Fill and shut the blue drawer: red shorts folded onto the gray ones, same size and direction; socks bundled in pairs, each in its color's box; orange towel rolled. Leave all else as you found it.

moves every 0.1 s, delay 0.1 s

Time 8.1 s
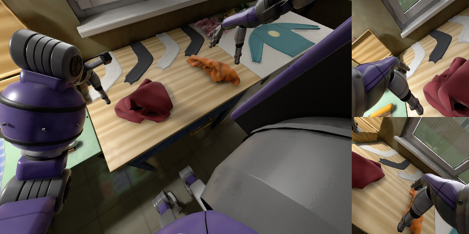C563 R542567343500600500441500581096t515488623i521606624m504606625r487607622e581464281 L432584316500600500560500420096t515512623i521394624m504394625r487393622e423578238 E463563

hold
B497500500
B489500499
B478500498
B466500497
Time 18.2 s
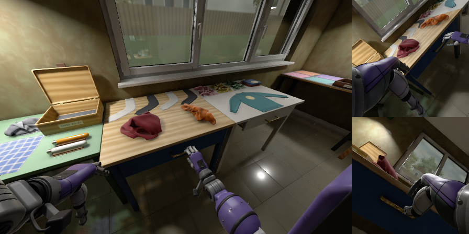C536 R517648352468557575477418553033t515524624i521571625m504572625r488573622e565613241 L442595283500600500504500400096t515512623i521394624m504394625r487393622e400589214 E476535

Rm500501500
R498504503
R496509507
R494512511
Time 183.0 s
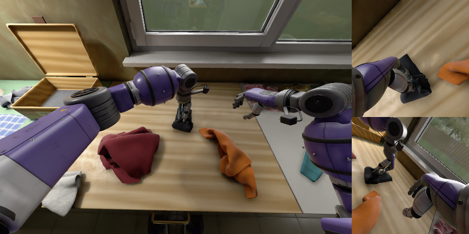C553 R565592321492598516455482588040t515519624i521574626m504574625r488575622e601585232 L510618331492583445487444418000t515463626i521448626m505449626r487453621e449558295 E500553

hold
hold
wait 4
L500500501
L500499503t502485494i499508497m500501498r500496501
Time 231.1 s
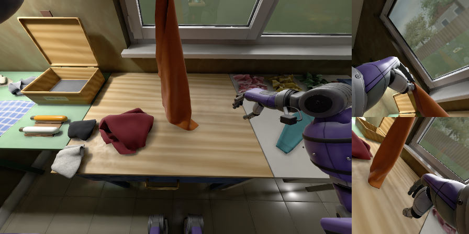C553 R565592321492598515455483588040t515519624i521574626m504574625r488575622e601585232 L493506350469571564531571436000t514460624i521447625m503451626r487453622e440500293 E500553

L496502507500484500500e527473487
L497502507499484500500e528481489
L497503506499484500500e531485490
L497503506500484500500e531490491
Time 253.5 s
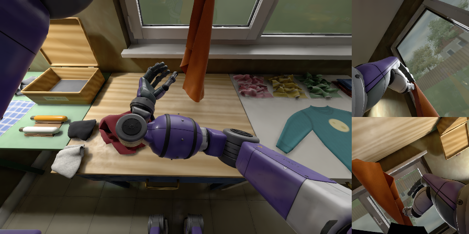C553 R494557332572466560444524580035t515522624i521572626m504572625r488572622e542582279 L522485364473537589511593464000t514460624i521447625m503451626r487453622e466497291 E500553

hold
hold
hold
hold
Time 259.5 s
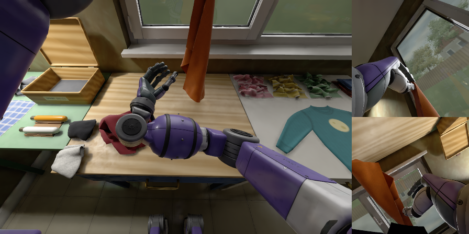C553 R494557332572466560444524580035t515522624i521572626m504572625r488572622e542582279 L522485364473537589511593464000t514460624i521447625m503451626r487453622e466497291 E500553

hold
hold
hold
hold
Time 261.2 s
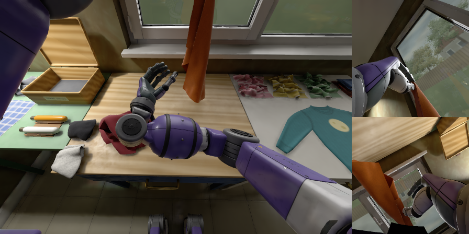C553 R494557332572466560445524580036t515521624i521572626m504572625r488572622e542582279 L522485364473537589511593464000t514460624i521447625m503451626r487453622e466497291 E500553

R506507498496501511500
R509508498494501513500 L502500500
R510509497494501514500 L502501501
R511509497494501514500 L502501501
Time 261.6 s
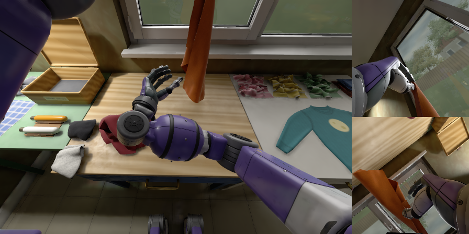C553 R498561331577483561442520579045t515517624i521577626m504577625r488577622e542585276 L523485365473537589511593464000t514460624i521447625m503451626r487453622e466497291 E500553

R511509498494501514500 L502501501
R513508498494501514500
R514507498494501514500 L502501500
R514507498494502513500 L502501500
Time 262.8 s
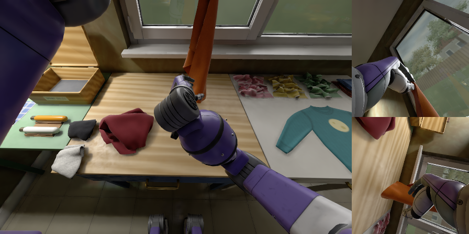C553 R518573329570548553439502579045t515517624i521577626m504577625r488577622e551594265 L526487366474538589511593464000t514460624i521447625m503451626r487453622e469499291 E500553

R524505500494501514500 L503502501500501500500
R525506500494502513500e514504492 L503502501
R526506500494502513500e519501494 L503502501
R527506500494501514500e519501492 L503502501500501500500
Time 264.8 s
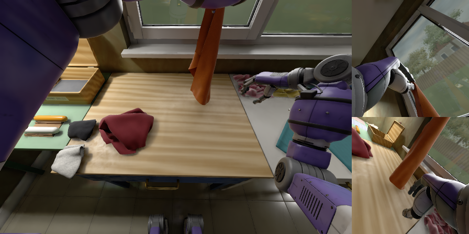C553 R578587337489598514440482578045t515517624i521577626m504577625r488577622e581589259 L532492367480537591508593463000t514460624i521447625m503451626r487453622e471502291 E500553

hold
hold
L495505496499503500500
L489511491498505500500
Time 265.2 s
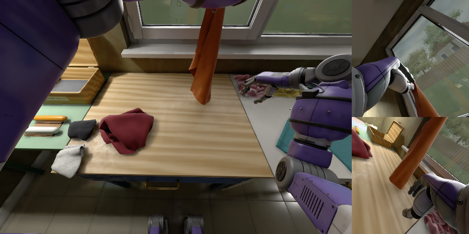C553 R579587337489598514441482579045t515517624i521577626m504577625r488577622e582588259 L532492367481538591508593463000t514460624i521447625m503451626r487453622e471502291 E500553

L484515487497507499500
L482517485496509499500e461499505
L482518485496509500500
L482518486496509500500
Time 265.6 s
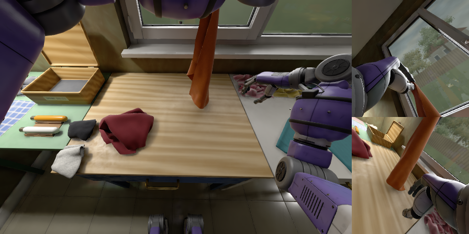C553 R578587337489598514441482579045t515517624i521577626m504577625r488577622e582588259 L525499361492542591504591459000t514460624i521447625m503451626r487453622e457502294 E500553

L483518487496509500500
L483517487496509500500
L485516488495510500500
L486514489495510500500
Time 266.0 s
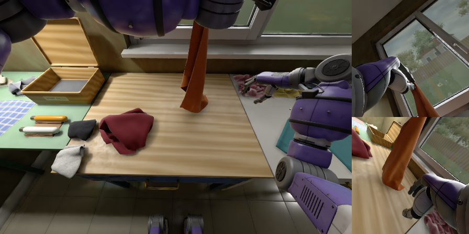C553 R578587337489598514441482579045t515517624i521577626m504577625r488577622e582588259 L518507355504547588497588453000t514460624i521447625m503451626r487453622e442505295 E500553

L486515489496510501500e468504494
L487514490496511501500
L488513491496511501500
L488513491495510502500
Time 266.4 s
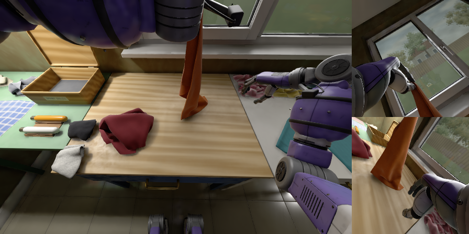C553 R578587337489598514441482579045t515517624i521577626m504577625r488577622e582588259 L513513351517552584489585449000t514460624i521447625m503451626r487453622e428507293 E500553

L488513491495510502500
L489513491496511501500
L489513491496511501500
L489512491496510501500e474504486
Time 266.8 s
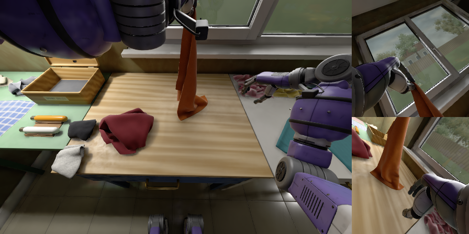C553 R578587337489598514441482579045t515517624i521577626m504577625r488577622e582588259 L509519347528558577478582447000t514460624i521447625m503451626r487453622e415511289 E500553

L489512491496510501500
L489512492496511501500
R500500500 L488512492495511501500
L488512491495510502500
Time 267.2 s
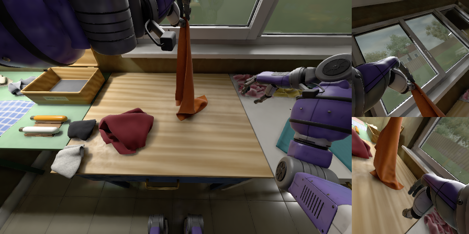C553 R578587337489598514441482579045t515517624i521577626m504577625r488577622e582588259 L504524343539563568468578446000t514460624i521447625m503451626r487453622e404514283 E500553

L488513491496510503500
L488513491497510504500
L488514491496510504500
L489512491496510503500
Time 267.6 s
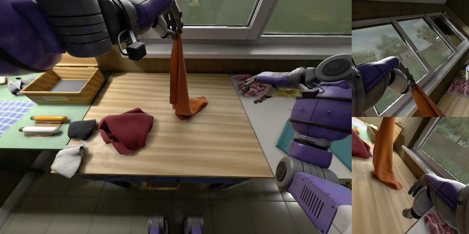C553 R578587337489598514441482579045t515517624i521577626m504577625r488577622e582588259 L499531338545568558456573447000t514460624i521447625m503451626r487453622e396516275 E500553

L488512491496510504500
L488513491496510504500e488490483
L489513491496510504500
L489512491497510504500
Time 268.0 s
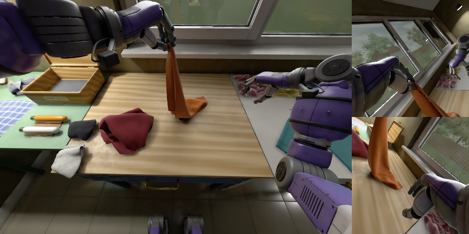C553 R579587337489598514441482579045t515517624i521577626m504577625r488577622e582588259 L494537334549574547445567451000t515460624i521447625m503451625r487453622e390514269 E500553

L489513490496511504500
L489512490496511503500
L489512491496510503500
L489512491496509504500
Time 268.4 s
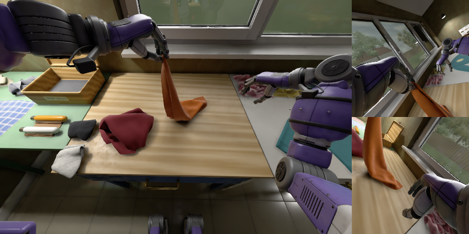C553 R578587337489598514441482579045t515517624i521577626m504577625r488577622e582588259 L489542329552578535434562457000t515460624i521447625m503451625r487453622e388507263 E500553

L491510493497508504500
L494507495498506503500
L496504498
L499501499
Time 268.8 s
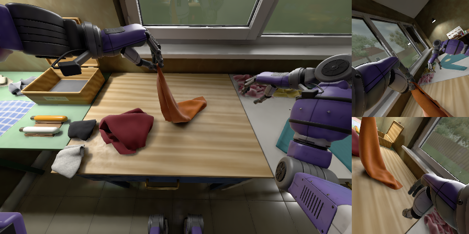C553 R578587337489598514441482579045t515517624i521577626m504577625r488577622e582588259 L486546326551582527427558463000t515460624i521447625m503451625r487453622e390497260 E500553

hold
hold
hold
hold
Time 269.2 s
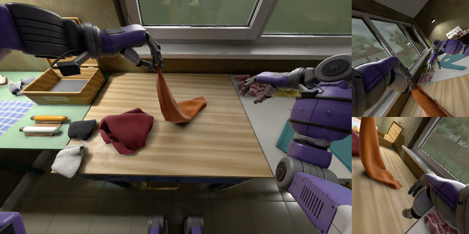C553 R578587337489598514441482579045t515517624i521577626m504577625r488577622e582588259 L486546326551582527427557462000t515460624i521447625m503451625r487453622e391496260 E500553

hold
hold
hold
hold
hold
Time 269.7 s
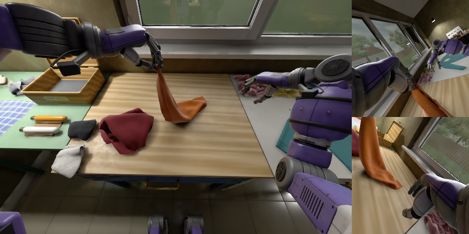C553 R578587337489598514441482579045t515517624i521577626m504577625r488577622e582588259 L486546326551582527427557462000t515460624i521447625m503451625r487453622e391496260 E500553

hold
hold
hold
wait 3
R493503494501500498500t500503500i500498500m500498500r500498500
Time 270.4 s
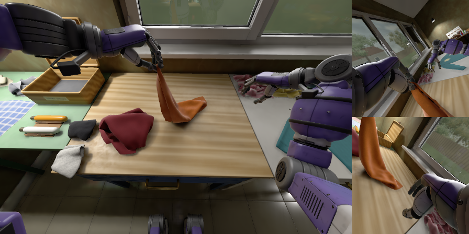C553 R578587337489598514441482579045t515517624i521577626m504577625r488577622e582588259 L486546326551582527427557462000t515460624i521447625m503451625r487453622e391496260 E500553

R485506487501501496500t500506500i500494500m500495500r500495500
R479509481502503495500t500506500m500495500r500495500
R475510478503503494500t500505500i500494500m500495500r500495500
R472511477503503494500t500504500i500496500m500495500r500495500e483519476
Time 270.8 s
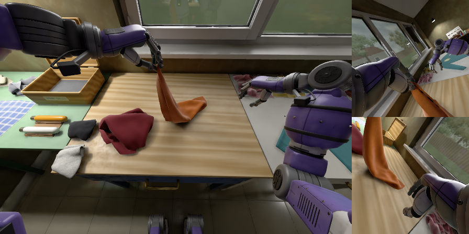C553 R573590332495599516442484579035t515522624i521572626m504573625r488573622e579593253 L486546326551582526427557462000t515460624i521447625m503451625r487453622e391496260 E500553

R470511478502503494500t500503499m500499499e481518477
R470509480502503494500t501508498i500495499m500497499
R470508481503503494500t500501500i500499500m500499500
R470508482503503494500t500503500i500497499m500498500 L500500500
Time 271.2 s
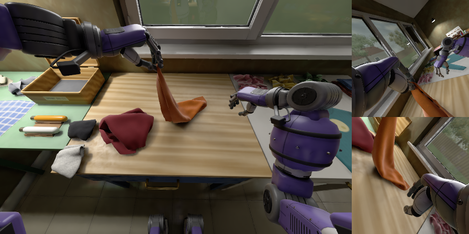C553 R561594323505598520444486582025t515527624i521567625m504569625r488568622e572600243 L486546326551582526427557462000t515460624i521447625m503451625r487453622e391496260 E500553

R469508484503503493500t499497501i500502500
R468507486503503493500
R467506487503504492500e488505488
R465506488503504491500e493503491
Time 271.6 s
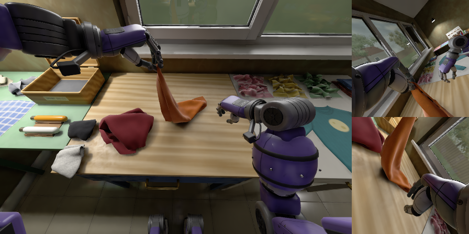C553 R548597316516596525447487584025t515527624i521567625m504567625r488568622e565605235 L486546326551582527427557462000t515460624i521447625m503451625r487453622e391496260 E500553

R465505489504504491500e491503494
R464505488504504491500e492502499
R464504489504505491500e491501504
R463504490504505491500e491500511
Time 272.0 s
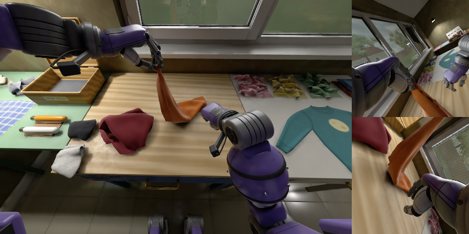C553 R533599311531591528451490587026t515526624i521567625m504567625r488568622e561606232 L486546326551582527427557462000t515460624i521447625m503451625r487453622e391496260 E500553

R463504492504504491500e485500512
R464504493504504491500e476501510
R463504494504504491500
R464503496504505490500
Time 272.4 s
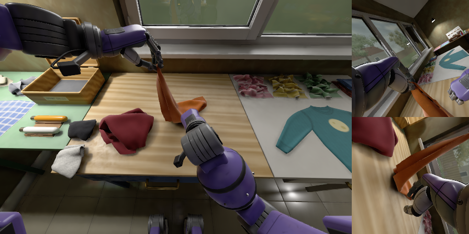C553 R517601308545584531456491589026t515526624i521567625m504567625r488568622e554606237 L486546326551582527427557462000t515460624i521447625m503451625r487453622e391496260 E500553

R463503498505505490500
R462503500505505490500e469495514
R462503502505505489500e472490526
R462503504505505488500e473485532
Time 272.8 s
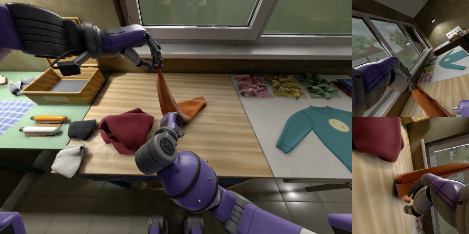C553 R502602307560573532462491592026t515526624i521567625m504567625r488568622e540605241 L486546326551582527427557462000t515460624i521447625m503451625r487453622e391496260 E500553

R464503505505505489500e472482532
R469503506505505490500e473481527
R475504509504505490500e474481523
R480504518504505491500e477480523
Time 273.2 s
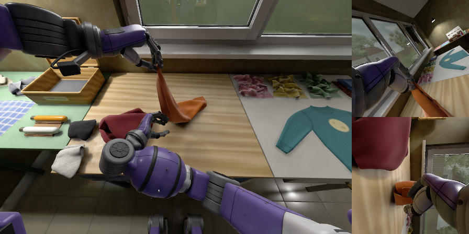C553 R487602309574559532468489594026t515526624i521567625m504567625r488568622e528598254 L486546326551582527427557462000t515460624i521447625m503451625r487453622e391496260 E500553

R484505526503504492500e480478524
R489504527502502494500e485479521
R494503522501501497500e491484516
R497502513501501499500e496491509
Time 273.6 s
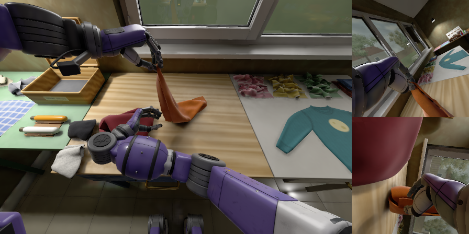C553 R480604319583547530473488595026t515526624i521567625m504567625r488568622e519588264 L486546326551582527427557462000t515460624i521447625m503451625r487453622e391496260 E500553

hold
hold
hold
hold
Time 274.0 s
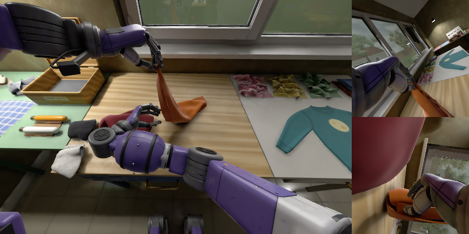C553 R479604322584545529474488596026t515526624i521567625m504567625r488568622e517586266 L486546326551582527427557462000t515460624i521447625m503451625r487453622e391496260 E500553

hold
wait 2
R502502503
R504505505e504497505
R506506506e507497507
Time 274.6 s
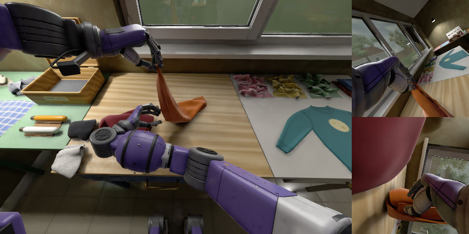C553 R480605323584546529473488596026t515526624i521567625m504567625r488568622e518586267 L486546326551582527427557462000t515460624i521447625m503451625r487453622e391496260 E500553

R508506505e509499506
R510507503e511501506
R512506501e513501506
R512505500e514500507
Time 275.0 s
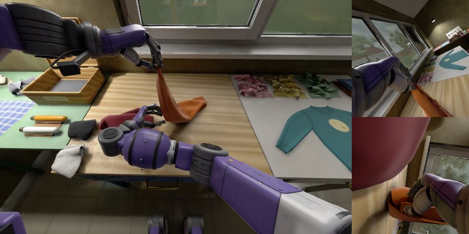C553 R483608324584545529473488596026t515526624i521567625m504567625r488568622e521585269 L486546326551582527427557462000t515460624i521447625m503451625r487453622e391496260 E500553

R513505501e514501505
R512504501e512502502
R509502500
hold
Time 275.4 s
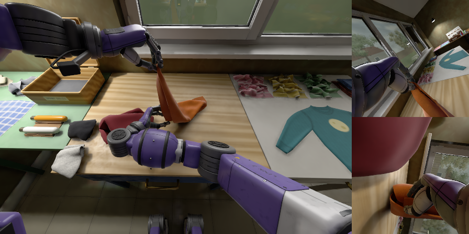C553 R489609325584546529473488596026t515526624i521567625m504567625r488568622e527586271 L486546326551582527427557462000t515460624i521447625m503451625r487453622e391496260 E500553

R501500500
R500500500
hold
Rt500503500i500498500m500498500r500497500
Rt500505500i500496500m500496500r500495500
Rr500495500
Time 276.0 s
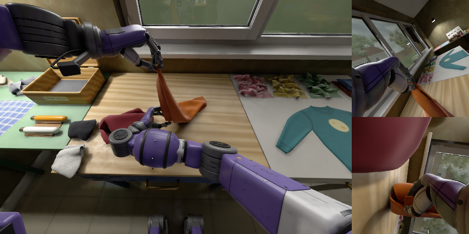C553 R489610325584546529473488596025t515527624i521567625m504567625r488567622e528587271 L486546326551582527427557462000t515460624i521447625m503451625r487453622e391497260 E500553

Rt500504500i500496500m500496500r500494500
Rt500504500i500496500m500496500r500495500
Rt500504500i500496500m500496500r500494500
Rt500504500i500496500m500496500r500494500
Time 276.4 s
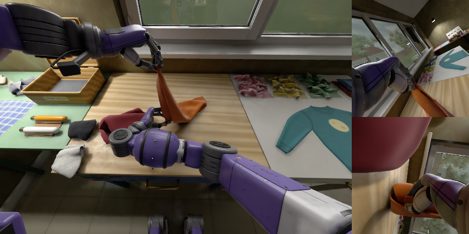C553 R489610325584546529473488596014t515533624i521562625m504561625r488560622e528587271 L486546326551582527427557462000t515460624i521447625m503451625r487453622e391497260 E500553

Rt500504500i500496500m500496500r500494500
Rt500504500i500496500m500496500r500494500
Rt500504500i500495500m500496500r500494500
Rt500504500i500495500m500496500r500495500
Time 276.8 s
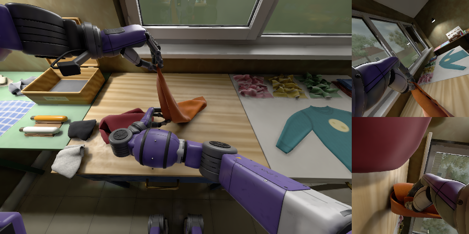C553 R489610325584546529473488596004t515537624i521557625m504556625r488552622e528587271 L486546326551582527427557462000t515460624i521447625m503451625r487453622e391497260 E500553

Rt500505500i500495500m500496500
Rt500507499i500494499m500495500
Rt500508499i500493498m500495500
Rt500503499i499493498m500494500
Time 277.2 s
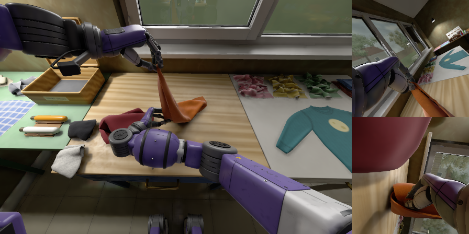C553 R489610325584546529473488596000t515539626i522554626m504553626r487548622e528586271 L486546326551582527427557462000t515460624i521447625m503451625r487453622e391497260 E500553

Rt501510497m500497498
Rt502518494i498490497m501495497
Rt502525491i498488495m501494496
hold
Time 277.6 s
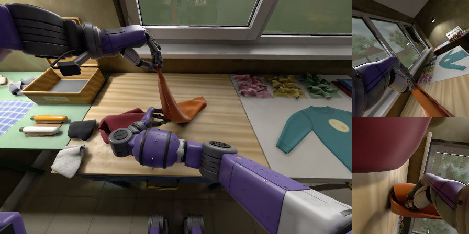C553 R489610325584546529473488596000t514538626i521551626m504551626r487547622e528586271 L486546326551582527427557462000t515460624i521447625m503451625r487453622e391497260 E500553

hold
hold
R498492500500499501500 L500493504500500499500e499501500
R496483500500498502500e501499502 L499485509501499498500
R496476500501497503500e501501500 L499479513502498497500
